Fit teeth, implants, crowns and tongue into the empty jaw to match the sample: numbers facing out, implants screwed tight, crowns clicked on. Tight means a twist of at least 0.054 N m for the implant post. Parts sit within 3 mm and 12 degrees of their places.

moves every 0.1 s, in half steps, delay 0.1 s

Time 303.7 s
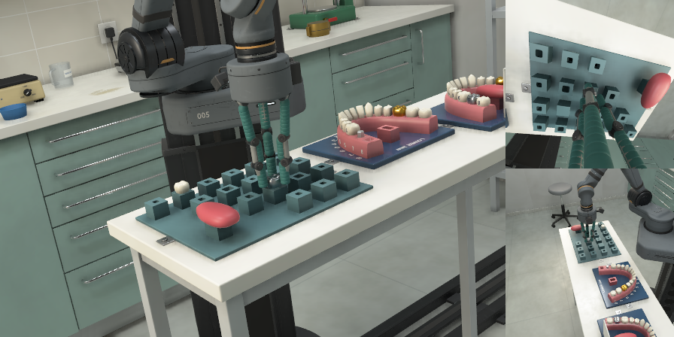C518 R499589509500600500505500400027e470475542

hold
R500498500
R500480500
R500458500500498500500
R502442502500484500500
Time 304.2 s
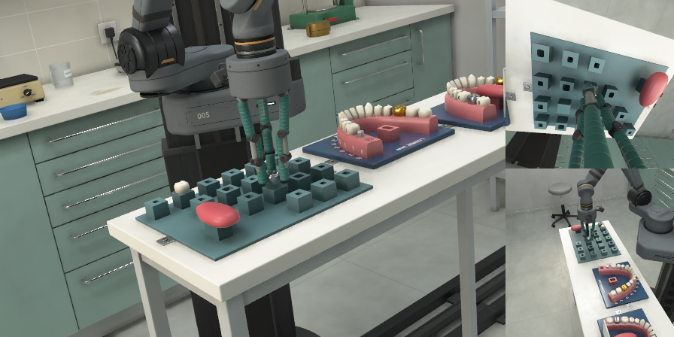C518 R499586509500600500505500400026e469475543

R504436504500470500500
R515440515502464502500
R526448526502464502500
R539466537500464502500
R545484545500464500500
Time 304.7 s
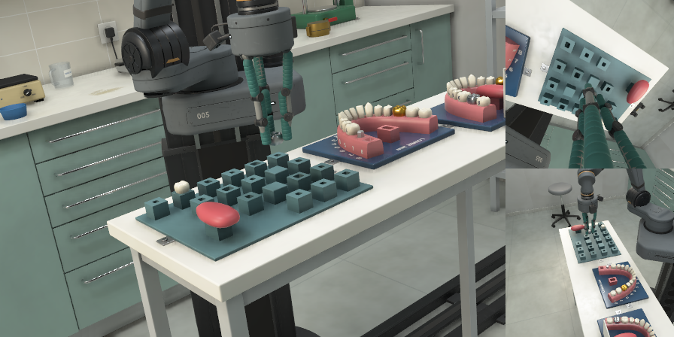C518 R503570514500600500533499405026e465470550

R547494549502464500500
R549498549502462500500
R547500549502464500500
R548500551500464500500
R548500551500464500500
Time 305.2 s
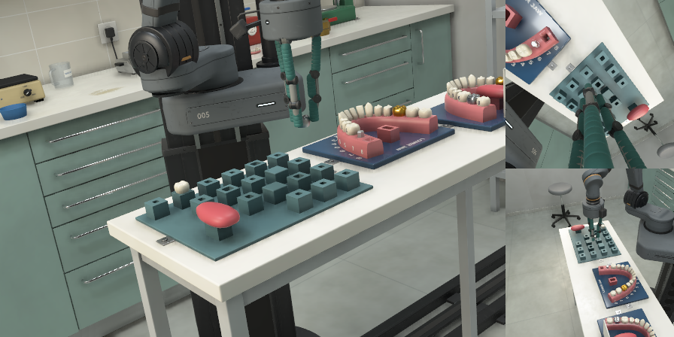C518 R516569527500600500563500422026e470469554

R549500549502464500500
R549500549502464500500
R547502549502464498500
R547502549502464498500
R547502549500464500500
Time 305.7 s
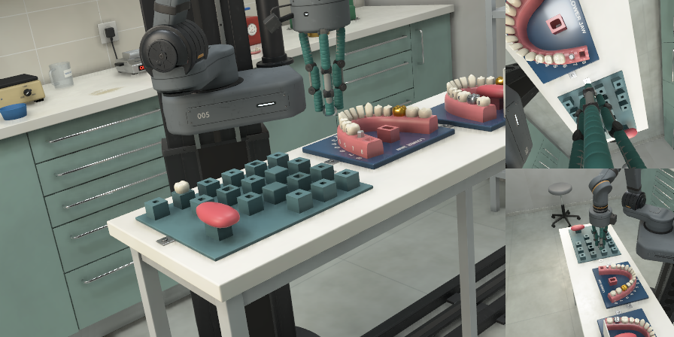C518 R531570542500600500587500451026e480470556

R549502549500464500500
R547506547502466500500
R539510541502470498500
R530512532500476498500
R515514517500486498500e514510503
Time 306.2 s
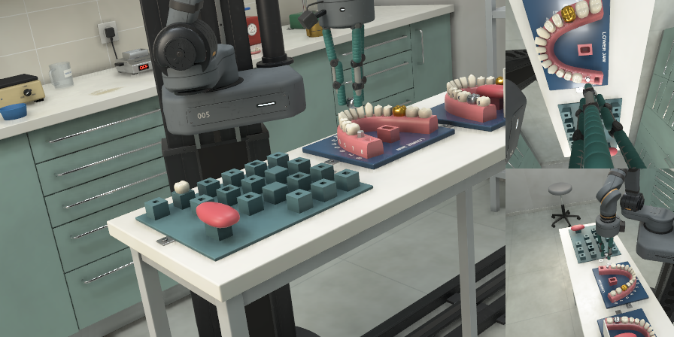C518 R541571553500600500597500478026e488471558

R504514504e506510502
R500510498
R500506498
R498504500
hold
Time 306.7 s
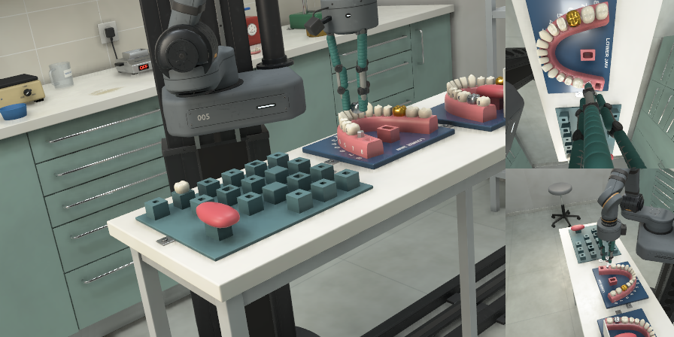C518 R543574554500600500598500481026e491472559

R500500500
hold
hold
R500518500
R500536500
R502540500
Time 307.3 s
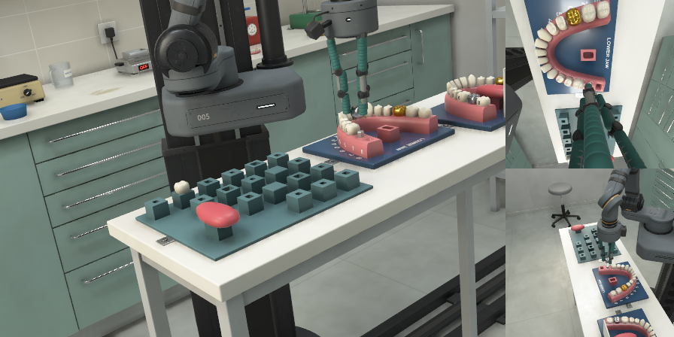C518 R543578554500600500598500482026e493473559

R500536500
R500528500500500500500
R500522500
R500518500
R498516500
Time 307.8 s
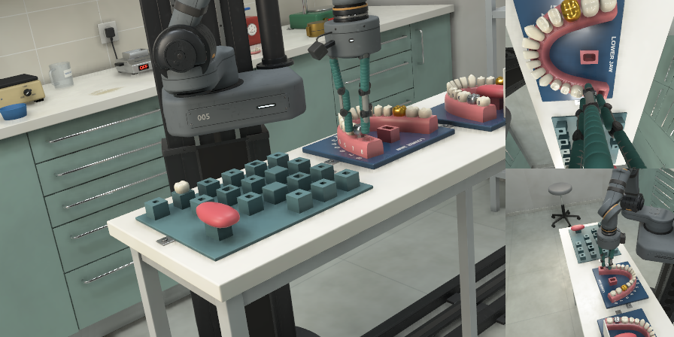C518 R543586554500600500598500481026e497475558

R498510500
hold
hold
R500500500
R500496500
hold
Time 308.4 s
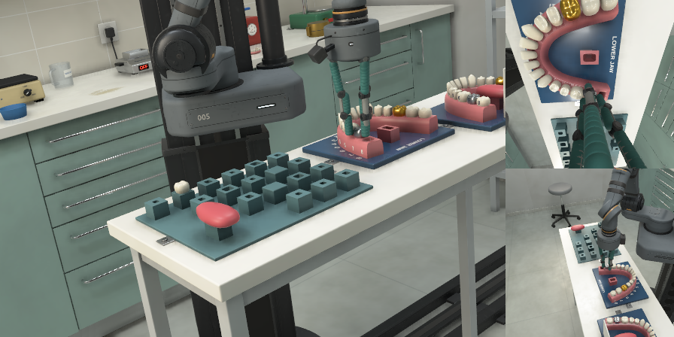C518 R543587554500600500598500481026e497476558

R500494500
hold
hold
R500496500
R500498500
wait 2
R500500500500500500510
R500500500500500500506
hold
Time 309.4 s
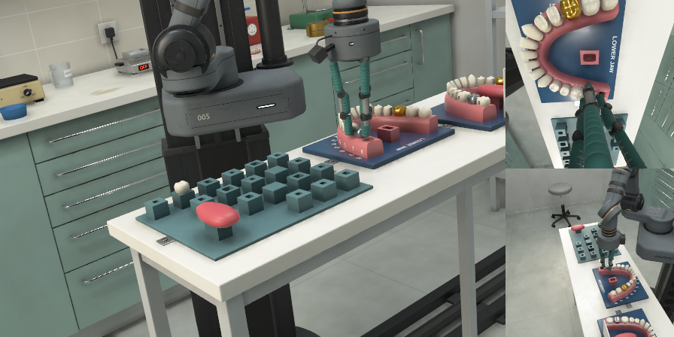C518 R543586554500600500598500481030e497476558

hold
hold
R498500500
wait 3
R500480500
R498462498
R490460495500508500500
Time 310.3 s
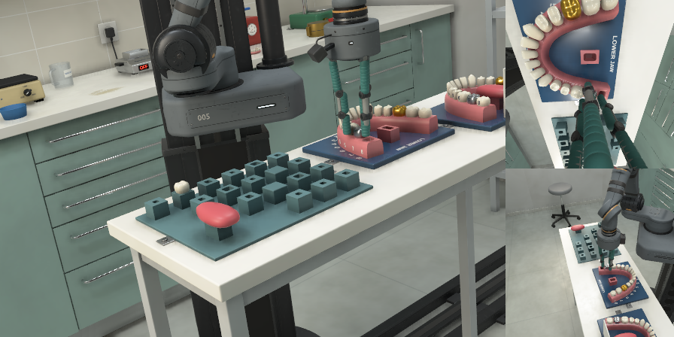C518 R543585554500600500598500481032e496475558

R477468490500516500500
R457478481500524500500
R436488472500530502500
R424494467500534502500
R419498465500536500500
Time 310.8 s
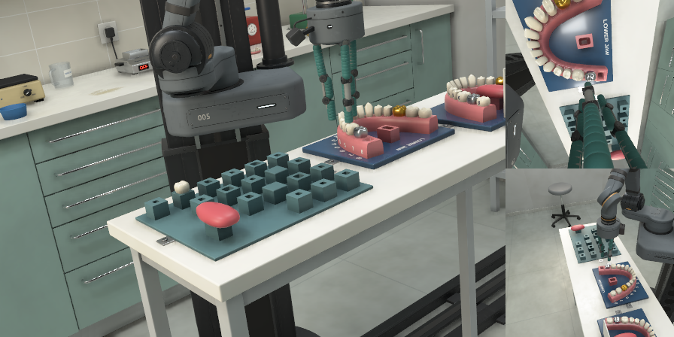C518 R534577550500600500594500465032e484471558

R419500465500538500500
R422500467500536502500
R424500467500536502500
R422500467500536502500
R419500465500536502500
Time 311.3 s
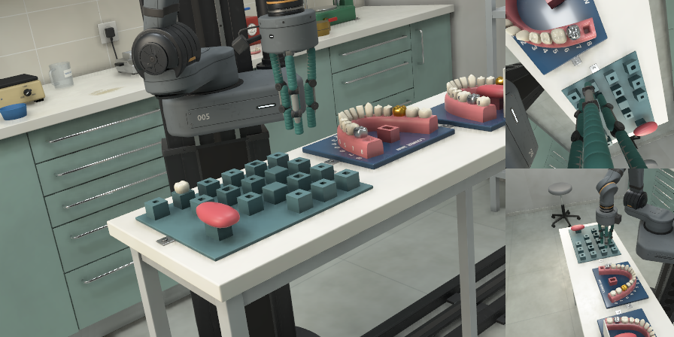C518 R510577540501600500574500432032e464469559

R421500465498536502500
R421500465498536502500
R422500467500536502500
R422500467500536502500
R423500465498536502500
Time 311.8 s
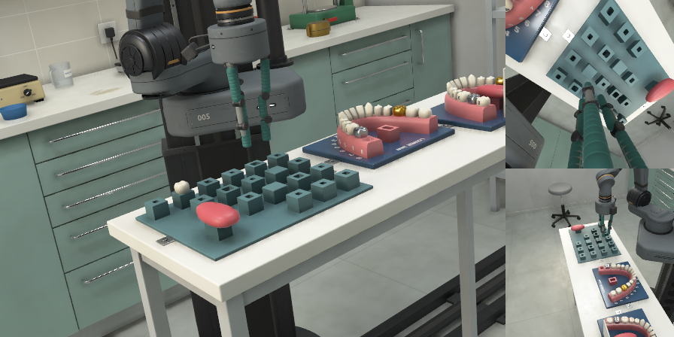C518 R490577531501600500549500413032e454468562

R423500465498536502500
R421502465498536502500
R422504467500534502500e474500496
R426506467500534500500e475502490
R442510474498528500500e483502489
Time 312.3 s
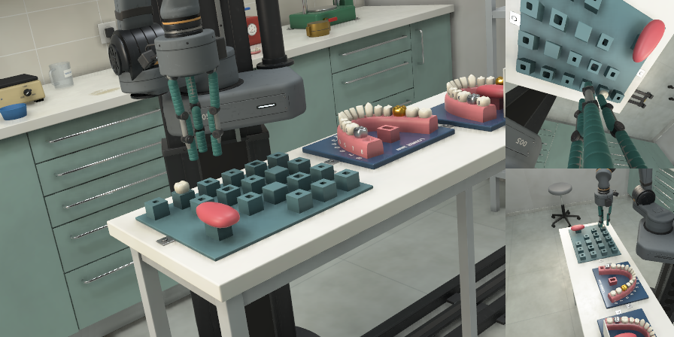C518 R466577521500600501514501401032e444469562

R461512481498520502500
R481514491498510502500
R494516496
R500512500
R502506500
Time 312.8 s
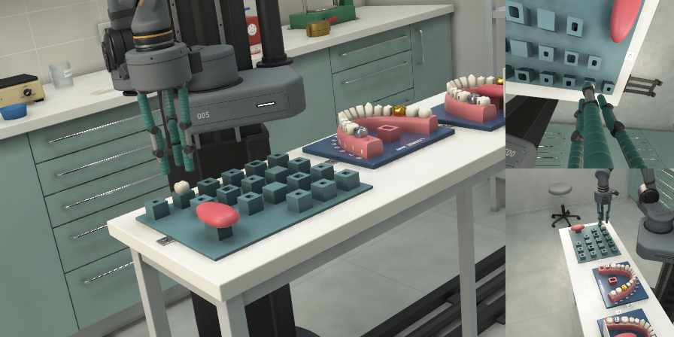C518 R459581517500600500501500400032e443469560

hold
R500502500
hold
hold
hold
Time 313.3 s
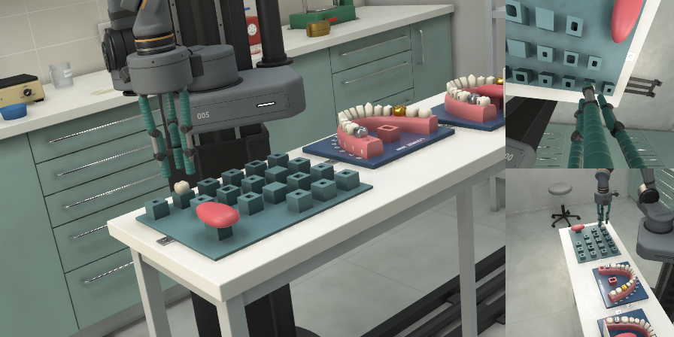C518 R459582517500600500501500400032e444469559

R498518502
R498536502
R500536500
R500524500
R500512500
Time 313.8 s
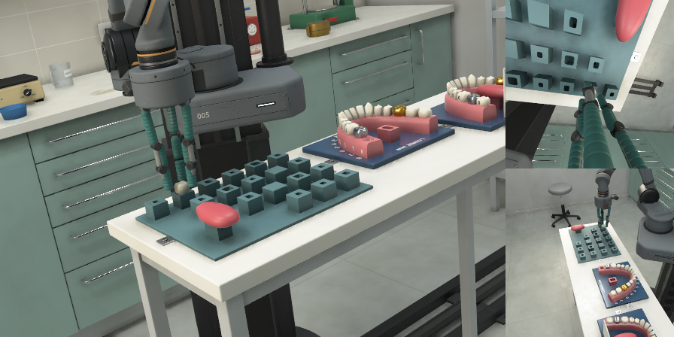C518 R459589517500600500501500400032e445471555

hold
hold
R500500500500500500486
hold
hold
hold
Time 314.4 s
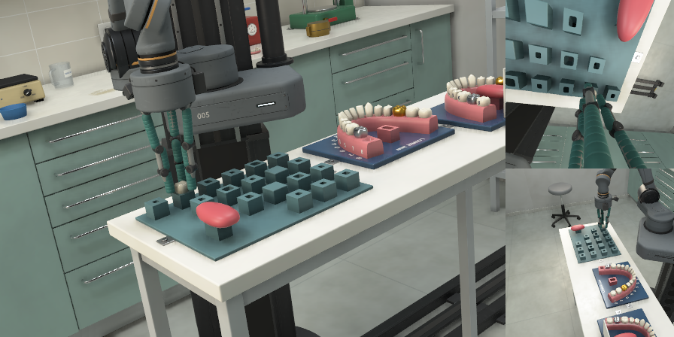C518 R459589517500600500501500400024e445471554

hold
hold
R500496500
R500480500
R500458500500498500500
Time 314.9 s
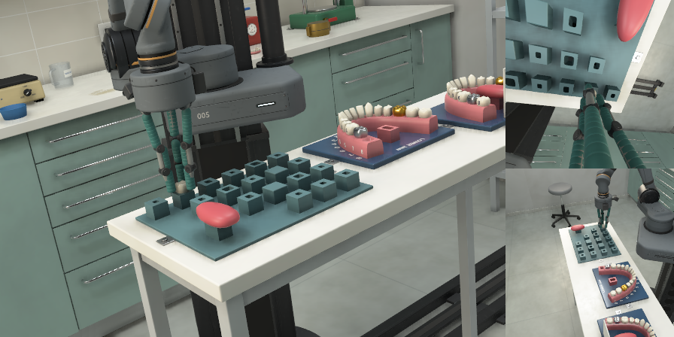C518 R459589517500600500501500400023e445471554

R504438502500488500500
R510426503500476500500
R527436508502470500500
R545454515502470502500
R566474522502468502500
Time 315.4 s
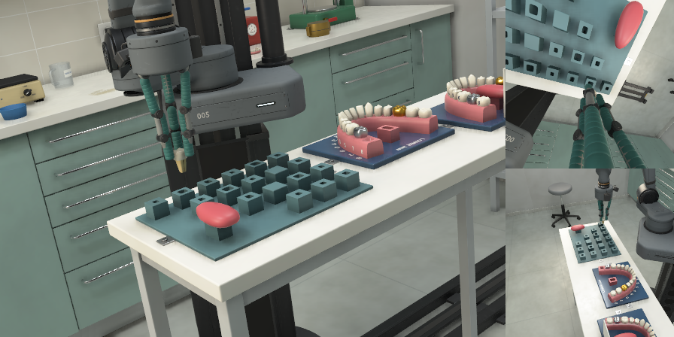C518 R461573519501600499516499401023e442468565

R582488526502466500500
R586498530502466500500
R588500532500464498500
R588500530500464498500
R588500530502464498500
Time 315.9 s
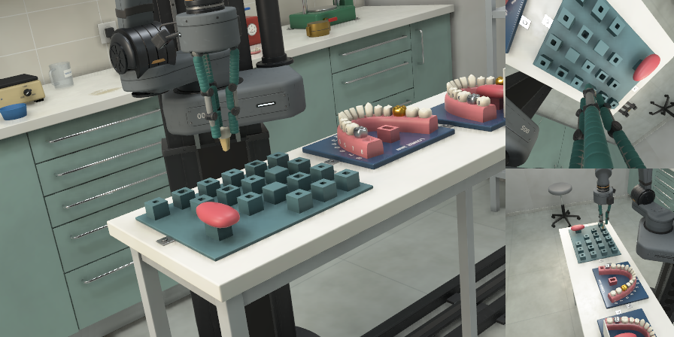C518 R483569526499600499546500411023e448467565

R588500530502464498500
R590500530502464498500
R588500530500466498500
R588502532500466500500
R588500532500464500500
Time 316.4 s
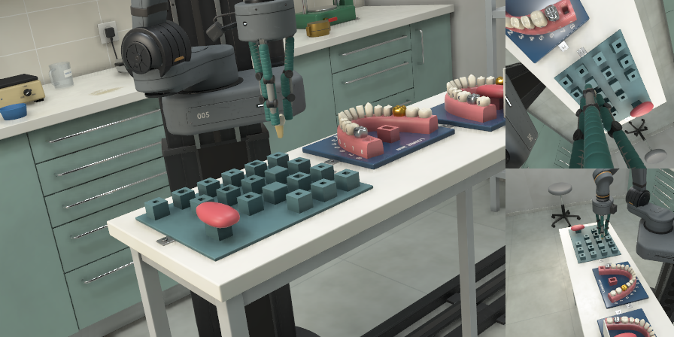C518 R507569534500600500573500432023e461468559

R590500530502464498500
R588502530502464498500
R586502530500464498500
R584504528500466498500
R580506527500468498500
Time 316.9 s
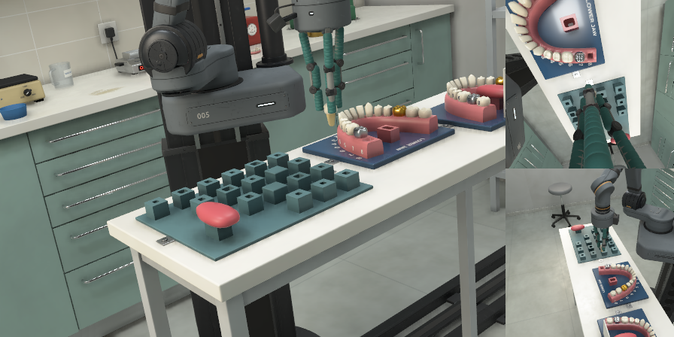C518 R531570543499600500592501461023e480470557

R564510522500474498500
R543512513500482498500
R520514507500490498500
R504514502e504510498
R498512500
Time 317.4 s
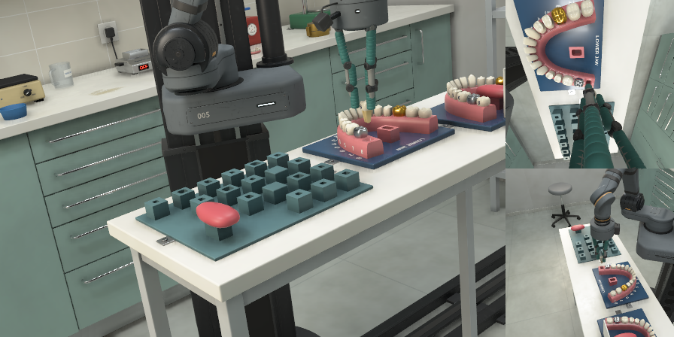C518 R546573548499600499598500481023e494474557

R498506500
hold
R500502500
hold
hold
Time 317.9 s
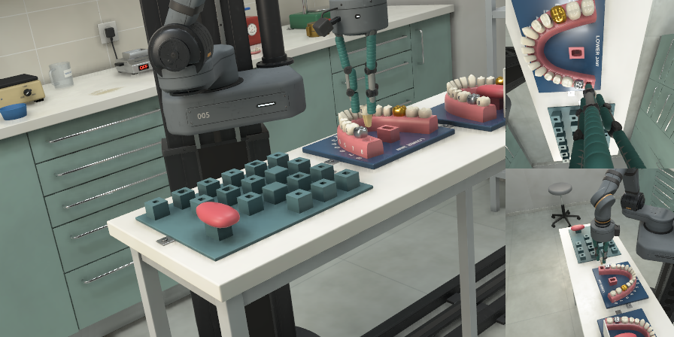C518 R546574548500600499598500481023e494474557

hold
R500522500
R500542500
R502542500
R500534500
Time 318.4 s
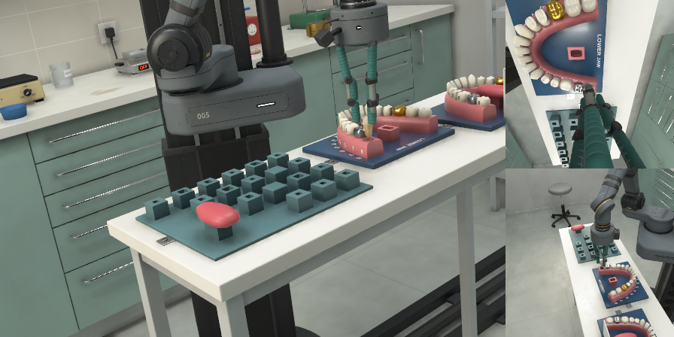C518 R546581548499600499598500481023e497476556

R500528500
R500526500
R500514500
hold
R500500500
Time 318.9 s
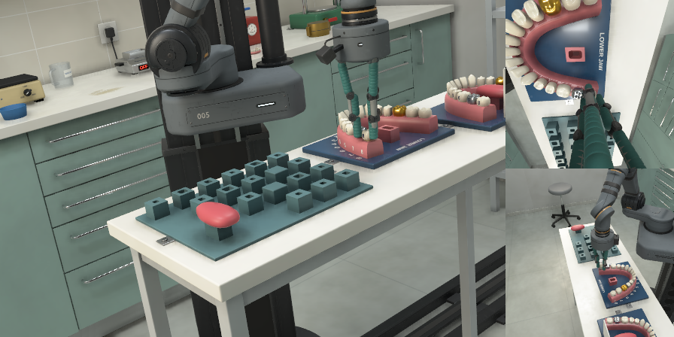C518 R546586548500600499598500481023e499478556

hold
R500500500500500500510
R500500500500500500506
hold
hold
hold
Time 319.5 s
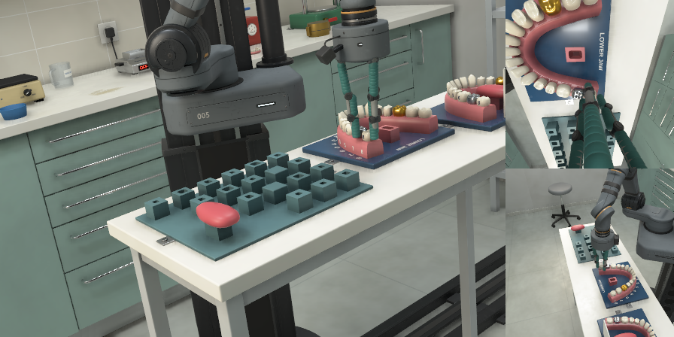C518 R546586548500600499598500481029e499478556

hold
R500482500
R500462500502502500500
R500460500506508500500
R500470502510516499500
R500476504512526501500
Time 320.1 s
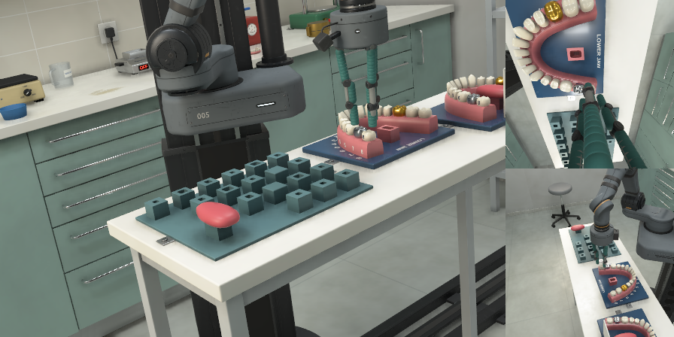C518 R546579548501600504597500475029e495475555

R498480504516532503500
R499480508518532503500
R497480510518532503500
R495482514516532503500
R493486517516532505500
